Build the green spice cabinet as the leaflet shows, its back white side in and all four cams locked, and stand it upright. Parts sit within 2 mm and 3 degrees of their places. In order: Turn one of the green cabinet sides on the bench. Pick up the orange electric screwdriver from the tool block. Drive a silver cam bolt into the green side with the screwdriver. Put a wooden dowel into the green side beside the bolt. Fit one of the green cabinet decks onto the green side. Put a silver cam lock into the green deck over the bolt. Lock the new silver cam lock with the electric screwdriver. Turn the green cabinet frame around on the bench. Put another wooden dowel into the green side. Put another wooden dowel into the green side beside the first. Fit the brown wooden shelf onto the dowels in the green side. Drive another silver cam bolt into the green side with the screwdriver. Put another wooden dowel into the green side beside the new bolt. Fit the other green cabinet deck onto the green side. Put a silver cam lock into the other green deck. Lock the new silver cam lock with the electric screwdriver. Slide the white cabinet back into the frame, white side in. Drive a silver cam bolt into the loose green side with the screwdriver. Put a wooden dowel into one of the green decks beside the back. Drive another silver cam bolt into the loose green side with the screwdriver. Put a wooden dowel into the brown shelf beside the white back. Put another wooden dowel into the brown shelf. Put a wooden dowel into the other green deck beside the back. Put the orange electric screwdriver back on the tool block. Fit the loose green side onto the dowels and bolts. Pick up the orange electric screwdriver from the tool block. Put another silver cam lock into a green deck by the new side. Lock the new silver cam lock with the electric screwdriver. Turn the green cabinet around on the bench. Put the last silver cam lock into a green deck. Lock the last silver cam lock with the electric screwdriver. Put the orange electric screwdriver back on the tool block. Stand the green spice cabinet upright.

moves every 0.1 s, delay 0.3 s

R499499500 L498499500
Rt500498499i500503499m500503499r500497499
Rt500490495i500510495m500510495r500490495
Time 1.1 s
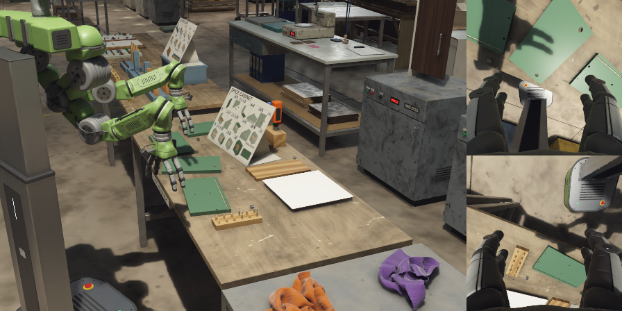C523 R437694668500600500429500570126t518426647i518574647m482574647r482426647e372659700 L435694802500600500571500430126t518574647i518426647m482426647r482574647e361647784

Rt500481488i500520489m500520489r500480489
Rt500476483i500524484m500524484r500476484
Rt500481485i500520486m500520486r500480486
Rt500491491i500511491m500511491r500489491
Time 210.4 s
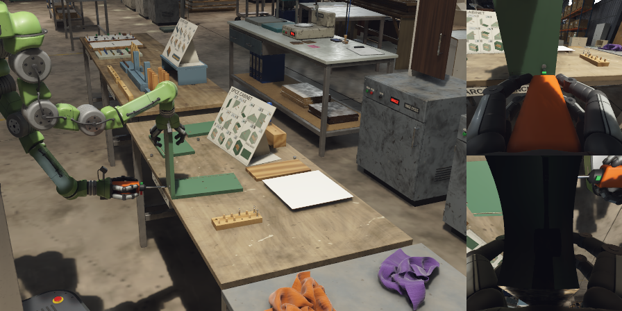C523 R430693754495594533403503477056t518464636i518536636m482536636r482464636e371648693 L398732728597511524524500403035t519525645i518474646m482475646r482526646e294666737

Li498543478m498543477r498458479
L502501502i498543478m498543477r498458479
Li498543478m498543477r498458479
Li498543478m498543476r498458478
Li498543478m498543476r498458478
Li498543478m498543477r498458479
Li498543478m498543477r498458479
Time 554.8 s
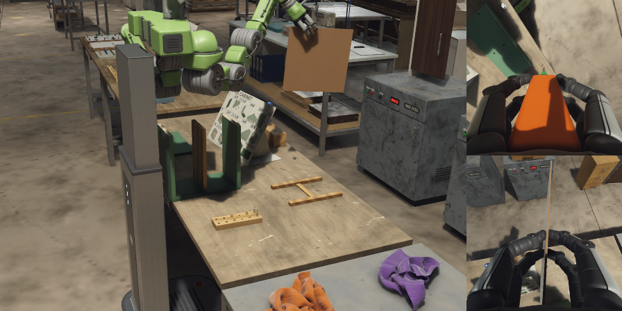C523 R578594816562577511521496402000t518498643i518511644m482507645r482495646e508591755 L369671900499600499403500524035t519524645i518474646m482475646r482526646e404635837

B464484512
B459482513
B454479515
B449477516
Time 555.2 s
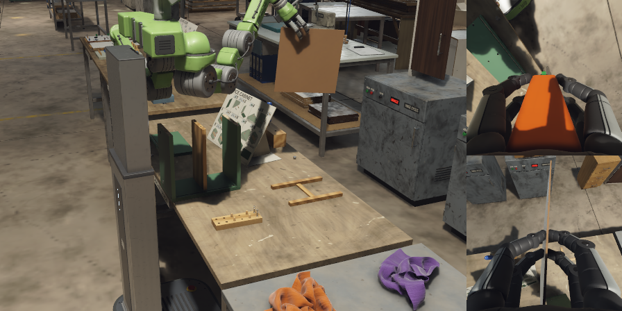C523 R567593811562577512523496403000t518498643i518511644m482507645r482495646e500591749 L356671890500600499402500521035t519524645i518474646m482475646r482526646e394635829

B446476518
B443474519
B440473520
B437472520
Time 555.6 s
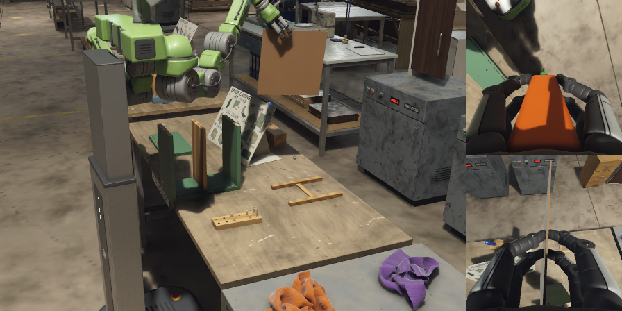C523 R547594801561577515528496404000t518498643i518511644m482507645r482495646e484591736 L332671869500600499401500517035t519524645i518474646m482475646r482526646e374635811

B436471521
B435471521
B436471521
B437471521
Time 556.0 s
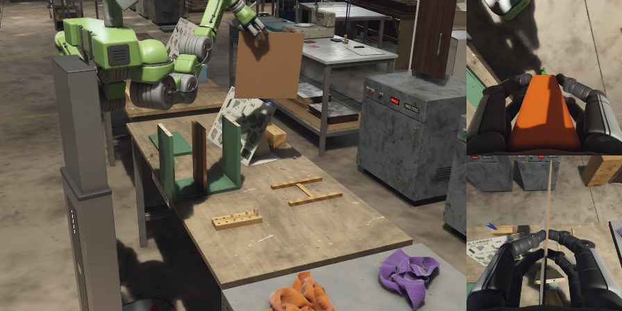C523 R521593786560577519534496406000t518498643i518511644m482507645r482495646e463591719 L303671841500600499401500510035t519524645i518474646m482475646r482526646e350635786

B439472521
B441474519
B444475518
R500499498 B447477517
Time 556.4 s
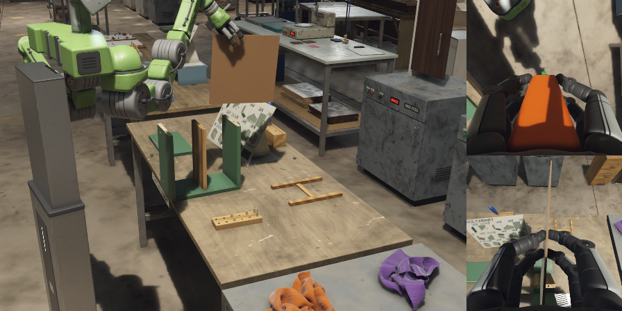C523 R496593769559577523540497408000t518498643i518511644m482507645r482495646e443591698 L275670810500600499400500504035t519524645i518474646m482475646r482526646e325635758

B451479516
B457481514
B462483513
B468485511
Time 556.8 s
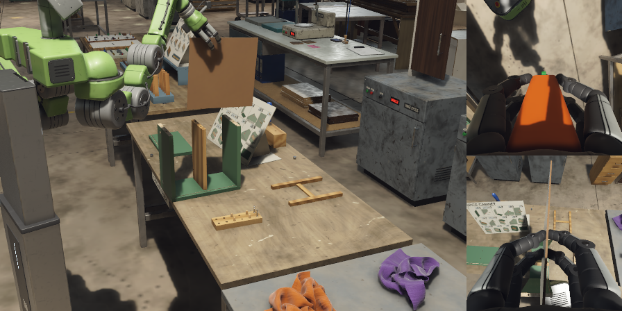C523 R475593753558577526545497411000t518498643i518511644m482507645r482495646e425591679 L252670782500600500400500498035t519524645i518474646m482475646r482526646e304635732

Rt500521486i500466477m500460469r500540468 B474488508
B481492506
B487495504
B494497502
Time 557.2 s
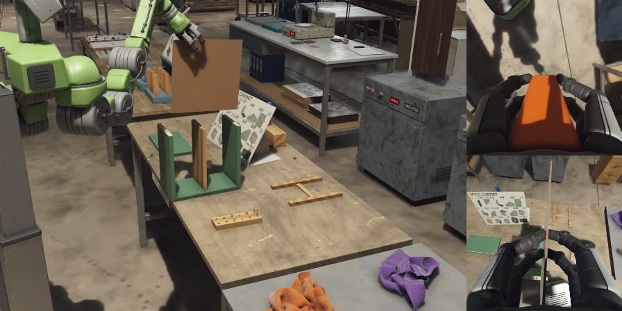C523 R462593741557577528548497412000t518498643i518511644m482507645r482495646e414591665 L238670762500600500400500495035t519524645i518474646m482475646r482526646e291635714

hold
hold
hold
hold
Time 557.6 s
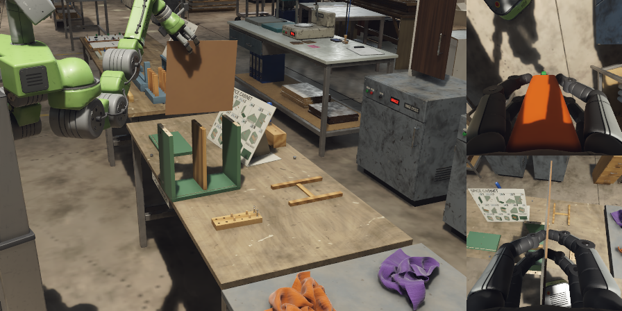C523 R458593738557577529549497413000t518498643i518511644m482507645r482495645e410591660 L234670756500600500400500494035t519524645i518474646m482475646r482526646e286635707

hold
hold
hold
hold
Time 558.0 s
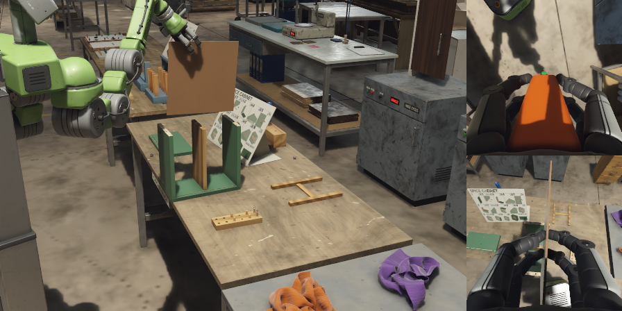C523 R460594739556577529549497413000t518498643i518511644m482507645r482495645e411591660 L235670757500600499400500494035t519524645i518474646m482475646r482526646e287635707

hold
hold
hold
hold
